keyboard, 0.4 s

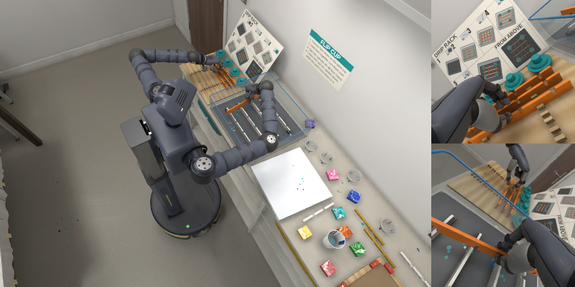R 195 1198 992, 0 100 0, -46 0 89, 1, tips 15 36 124, 24 51 126, 6 54 125, -10 43 56, -22 42 51. L 8 1208 1235, 23 97 12, -86 26 -45, 13, tips 15 -33 124, 24 -61 125, 6 -61 125, -10 -40 66, -21 -39 60. Base. Camera 1274, 0 87 50, 100 0 0

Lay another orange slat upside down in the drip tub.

R> a1 f7 e4 x1 L> f19 s1
